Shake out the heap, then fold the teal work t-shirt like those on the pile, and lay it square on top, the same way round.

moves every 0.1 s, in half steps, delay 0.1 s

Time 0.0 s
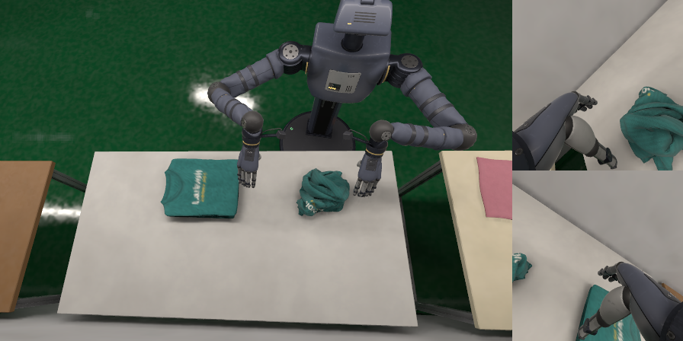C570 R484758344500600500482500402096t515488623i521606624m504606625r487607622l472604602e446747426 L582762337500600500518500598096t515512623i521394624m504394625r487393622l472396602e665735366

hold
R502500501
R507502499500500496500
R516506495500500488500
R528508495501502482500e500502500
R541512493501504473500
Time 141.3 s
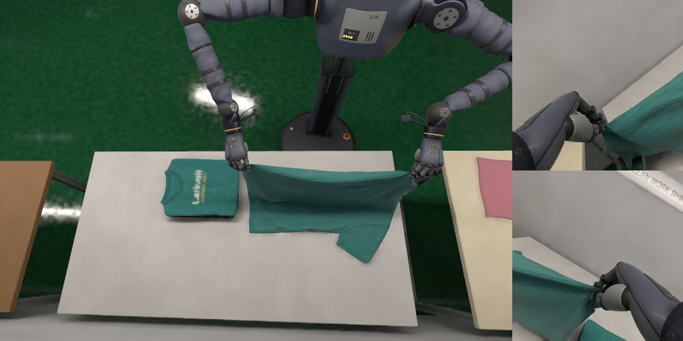C570 R477752351518592466505465407000t516545624i521557627m503548626r487547622l472548609e439667445 L629755344491593463515538591000t514458625i523447626m507452625r488453622l473451609e706695418

R500554573512498502500e492520539 L500552569512502495500
R501554576512498502500e494524543 L501552572513502493500e501502510
R500552573512500502500e496522539 L500550569513500493500e500506512
R501542560510500503500e498516531 L500540557510500494500
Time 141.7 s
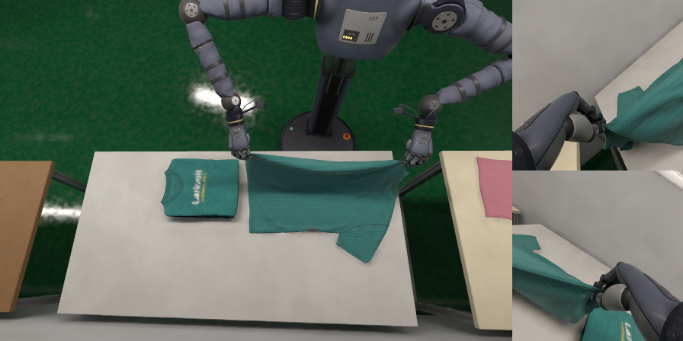C570 R477764367517595475506473404000t516545624i521557627m503548626r487547622l472548609e438671453 L629767359494596472517529594000t514458625i523447626m507452625r488453622l473451609e706697421

R502530542508500502500e499512522 L499528543508500498500
R500516521 L499514522
L502506505503500499500
hold
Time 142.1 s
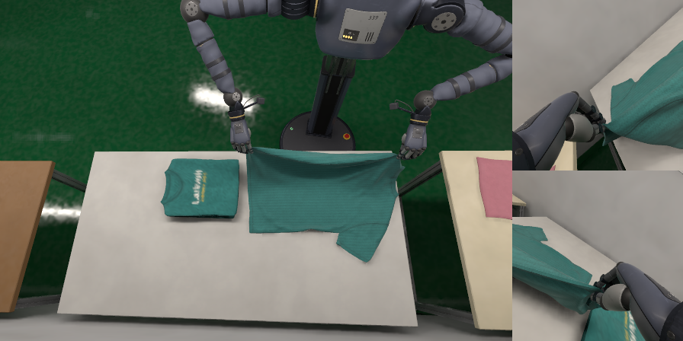C570 R477767371516596477506476403000t516545624i522557627m503548626r487547622l472548609e438673457 L629769363495597475517526595000t514458625i523447626m507452625r488453622l473451609e706698423

R500500500
L500498500
hold
L499498502
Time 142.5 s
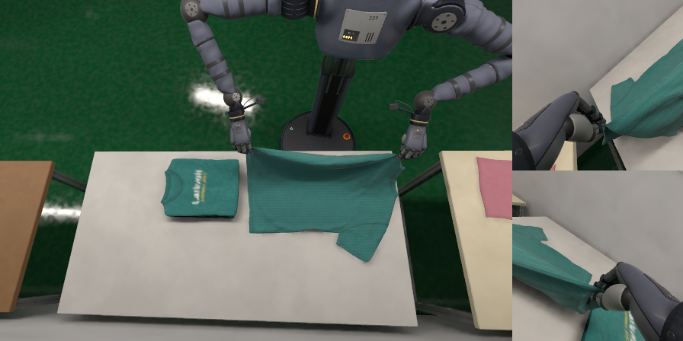C570 R477767371516596477506476403000t516545624i522557627m503548626r487547622l472548609e438673457 L629769363495597475517526595000t514458625i523447626m507452625r488453622l473451609e706698423

hold
L498500499
hold
hold
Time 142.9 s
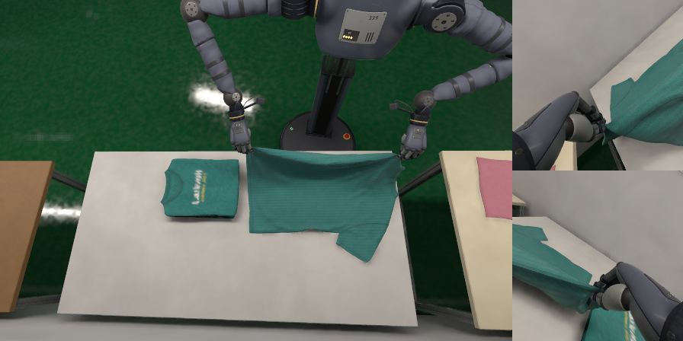C570 R477767371516596477506476403000t516545624i522557627m503548626r487547622l472548609e438673457 L628769363495597475517526595000t514458625i523447626m507452625r488453622l473451609e706698423

hold
hold
hold
hold
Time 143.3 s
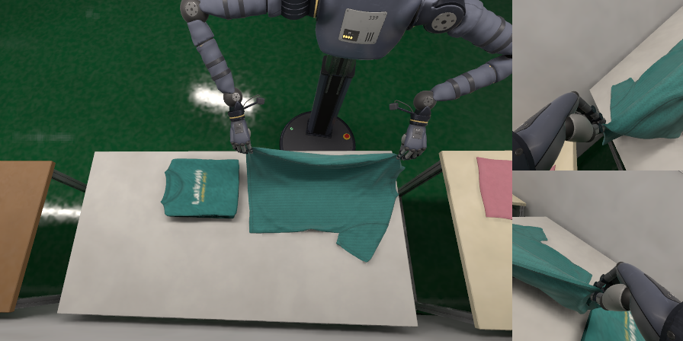C570 R477767371516596477506476403000t516545624i522557627m503548626r487547622l472548609e438673457 L628769363495597475517526595000t514458625i523447626m507452625r488453622l473451609e706698423

hold
hold
hold
hold
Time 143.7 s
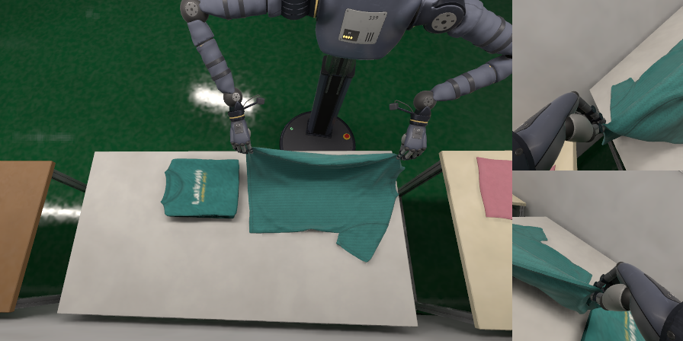C570 R477767371516596477506476403000t516545624i522557627m503548626r487547622l472548609e438673457 L628769363495597475517526595000t514458625i523447626m507452625r488453622l473451609e706698423

hold
hold
hold
hold
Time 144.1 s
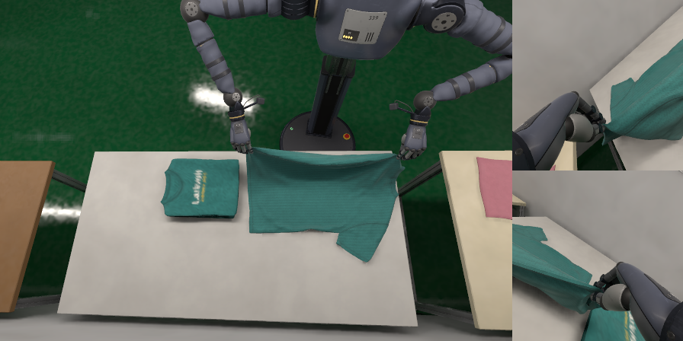C570 R477767371516596477506476403000t516545624i522557627m503548626r487547622l472548609e438673457 L628769363495597475517526595000t514458625i523447626m507452625r488453622l473451609e706698423

hold
hold
hold
hold
hold
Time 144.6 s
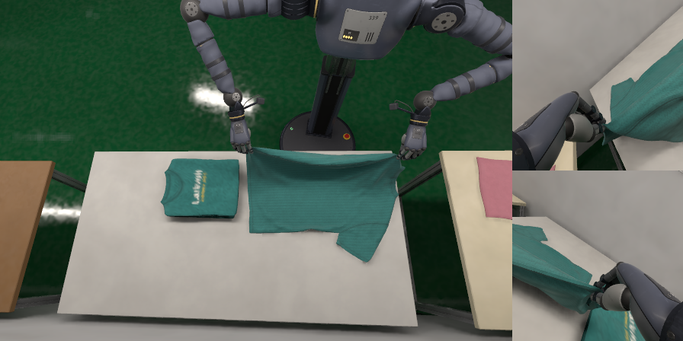C570 R477767371516596477506476403000t516545624i522557627m503548626r487547622l472548609e438673457 L628769363495597475517526595000t514458625i523447626m507452625r488453622l473451609e706698423

hold
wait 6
R499512493502500501500 L501510494503500499500
R500526484504500500500 L500524484505500498500
R501540473508500502500 L499540474510502499500
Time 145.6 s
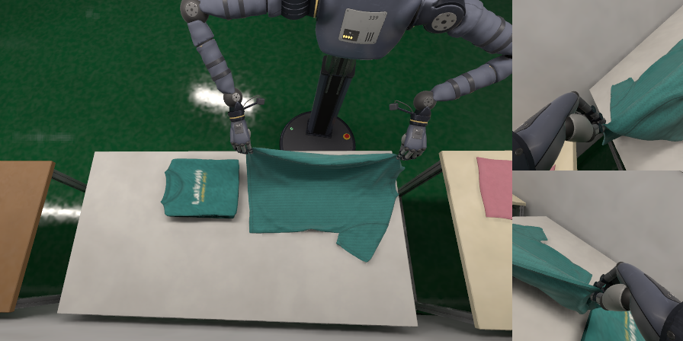C570 R477769370516596478506477403000t516545624i522557627m503548626r487547622l472548609e438674453 L629771362496597476517524595000t514458625i523447626m507452625r488453622l473451609e705700422

R499550465510500503500 L499550465513502498500
R500548463510500503500 L500552459511500497500
R502542464508500502500 L501550457508500498500
R503536465505502503500 L501548457508500498500
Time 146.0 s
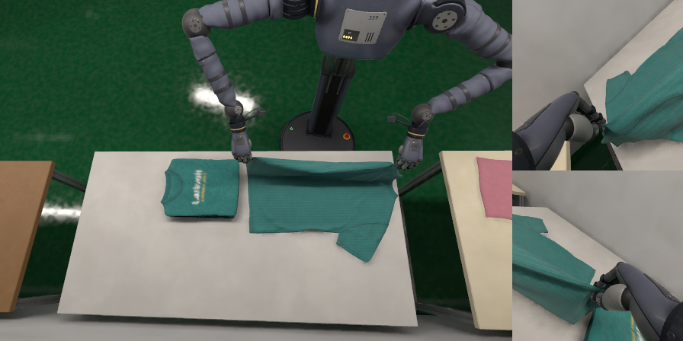C570 R477779363514598485507484402000t516545624i522557627m503548626r487547622l472548609e441677439 L628782355497599484518516597000t514458625i523447626m507452625r488453622l473451609e701707418

R505532466505502503500 L499548456508500498500
R503530465505500503500 L499546453507500499500
R503532465505500503500 L500546452507500499500
R503534465504500505500 L501546453508500498500e470520467
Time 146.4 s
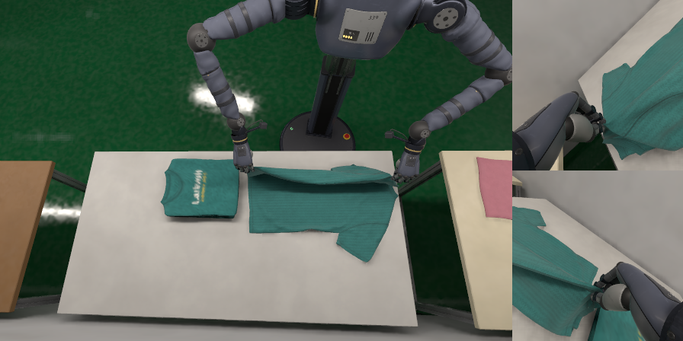C570 R478786356512599489507488401000t516545624i522557627m503548626r487547622l472548609e446681428 L628793345498600490518510598000t514458625i523447626m507452625r488453622l473451609e695714413

R503534465504500505500 L500546454508500498500e468518464
R501536466505500503500 L500546454507500499500
R500536468503500502500 L498546458507500499500
R500530475503502502500 L498538467505500498500
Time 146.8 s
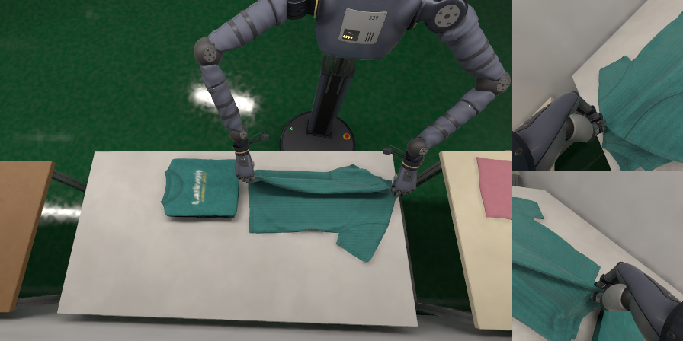C570 R478794348510599493507492401000t516546624i522557627m503548626r487547622l472548609e451687419 L629803335499600497519503598000t514458625i523447626m507452625r488453622l473451609e687718406

R500520484 L499526477505500498500
R499510493 L500512488
L502502497
R502498501
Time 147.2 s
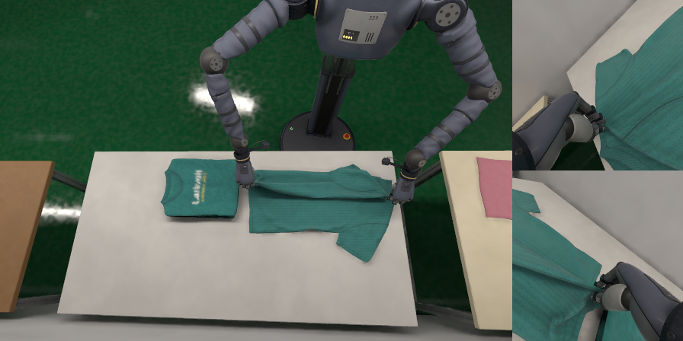C570 R478798345509599494506493400000t516546624i522557627m503548626r487547622l472548609e454689417 L628808331500600500519500598000t515457624i523447626m507452625r488453622l473451609e684720403

hold
hold
hold
R498500499
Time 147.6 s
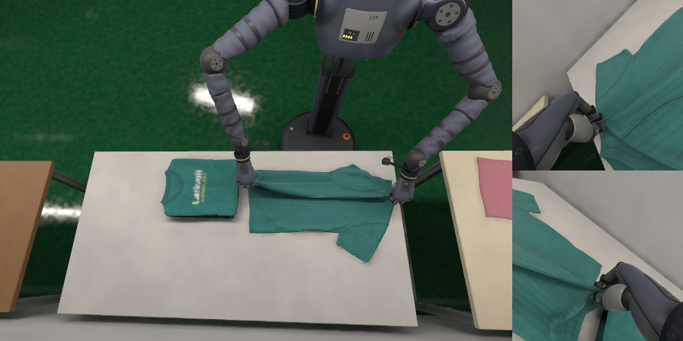C570 R479798345509599493506493400000t516546624i522557627m503548626r487547622l472548609e454689417 L628808331500600500519500598000t515457624i523447626m507452624r488453622l473451609e684720403

R498500499 L500502500
hold
hold
hold
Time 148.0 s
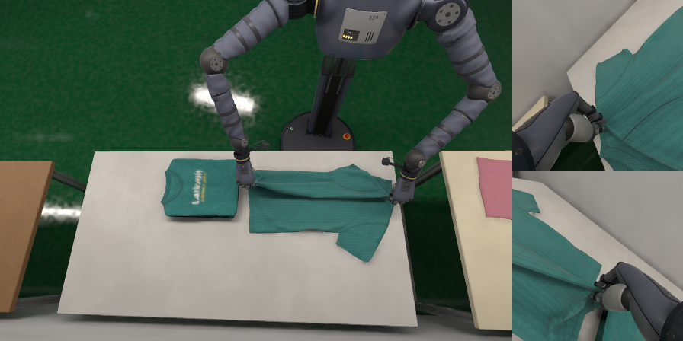C570 R478798345509599493506493400000t516546624i522557627m503548626r487547622l472548609e454689417 L628808331500600500519500598000t515457624i523447626m507452624r488453622l473451609e684720403

hold
hold
hold
hold
hold
hold
hold
hold
R500500500
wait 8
Lt506462478i495526487m498508495
Lt504475488i497516493m498501498r499493501l498494501
Lt501501498i498495499m499487501r499484501l497485501
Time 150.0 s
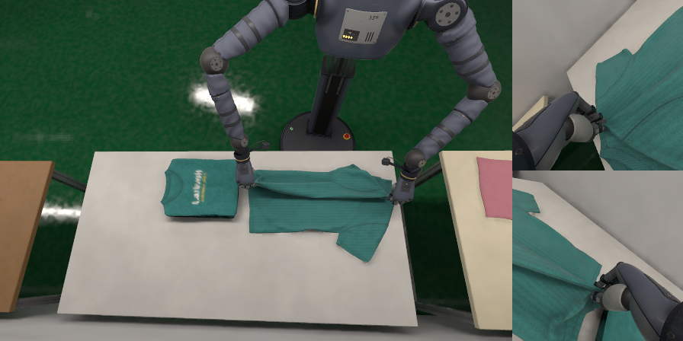C570 R478798345509599493506493400000t516546624i522557627m503548626r487547622l472548609e454689417 L628808331500600500519500598000t515456624i524446627m505451624r487449622l472448610e684720403

Lt501520500i499483500m499478502r499476500l499475500
Lt501525501i498482500r500483499l501482500
Lt500524501i498482499m499486500r501491499l501490499
Lt500510500i499492499m500492500r501494499l501494499
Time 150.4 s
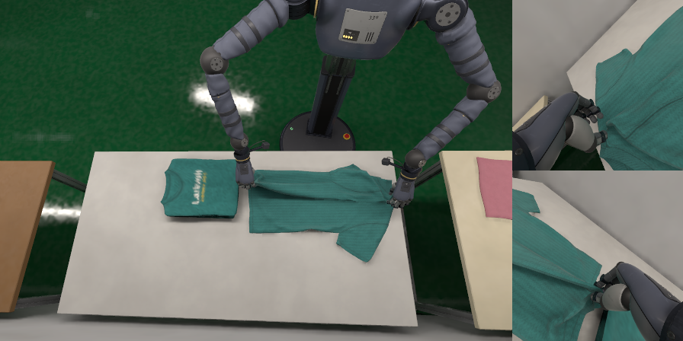C570 R478798345509599493506493400000t516546624i522557627m503548626r487547622l472548609e454689417 L628808331500600500519500598038t515481624i521426626m504429625r487429622l471427610e684720403

Li500497499l501496499
Lt500499500r500497500
Li500501500
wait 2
L504480500500502500500
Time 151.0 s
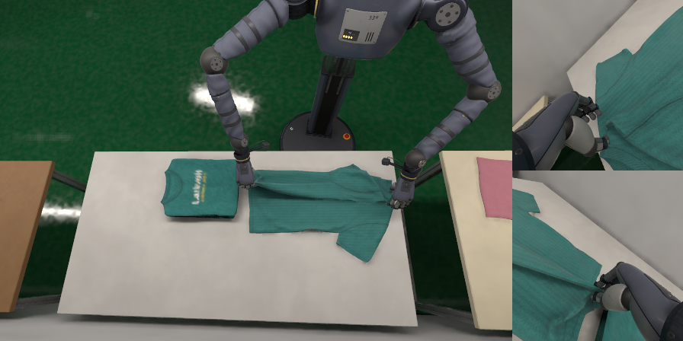C570 R478798345509599493506493400000t516546624i522557627m503548626r487547622l472548609e454689417 L628808331500600500519500598040t515481624i521426625m504426626r487425622l472423609e684720403

L511458501500506500500
L514442503500510500500
L509440512500514500500
L500450525500520500500
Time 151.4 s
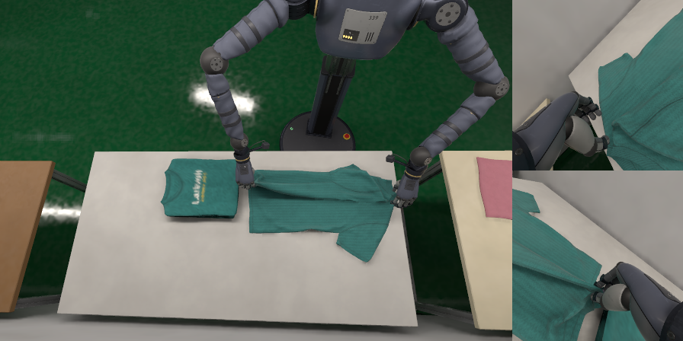C570 R478798345509599493506493400000t516546624i522557627m503548626r487547622l472548609e454689417 L630799331500600500524500597040t515481624i521426625m504426626r487425622l472423609e691712403

L487466539501524498500
L475476557501528498500
L464480572500530500500
L457486581502528501500
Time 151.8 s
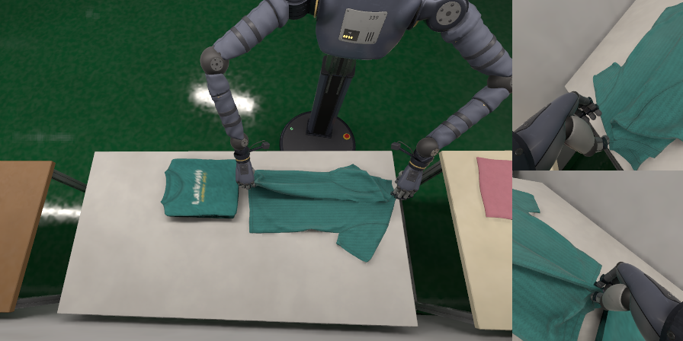C570 R478798345509599494506493400000t516546624i522557627m503548626r487547622l472548609e454689417 L627791341501600499542500591040t515481624i521426625m504426626r487425622l472423609e696706406

L455490580502528501500
L456496574500530500500e505494503
L458504566500530500500
L455512560502530501500
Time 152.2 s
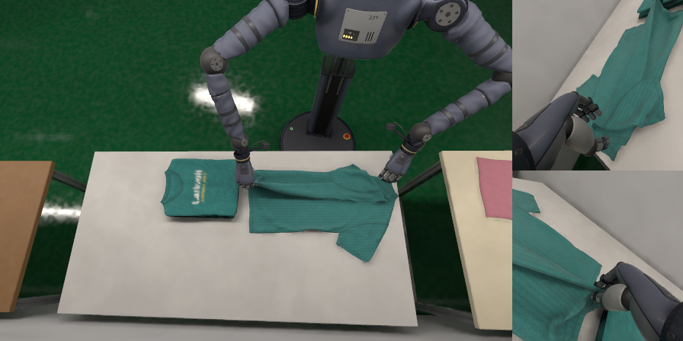C570 R478798345509599493506493400000t516546624i522557627m503548626r487547622l472548609e454689417 L616790359501600499563500577040t515481624i521426625m504426626r487425622l472423609e697706408

L455520560502528501500
L464520548500524500500
L474518534500518500500
L486510517
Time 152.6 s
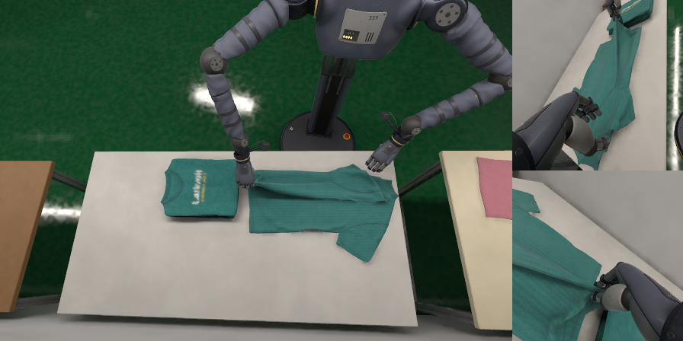C570 R478798345509599493506493400000t516546624i522557627m503548626r487547622l472548609e454689417 L608794369500600499575500566040t515481624i521426625m504426626r487425622l472423609e695709407

hold
hold
hold
L496500500500494500500t500499500i500501500m500501500r500505500l500505500
